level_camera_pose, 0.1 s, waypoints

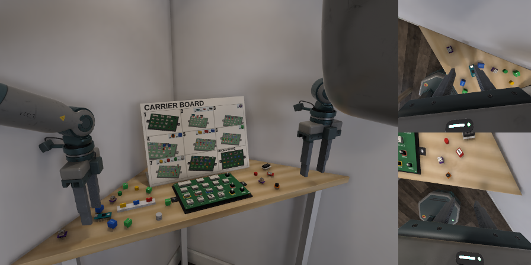R 369 353 645, 0 100 0, 93 0 36, 60. L -298 403 506, 0 100 0, -9 0 100, 58. Base. Camera 449, 0 32 95, 100 0 0
R592588411500600500593500536060 L425601376500600500491500600058 B500500500

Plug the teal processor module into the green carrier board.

R592588411500600499594500534060 L427601379500600500537500593058
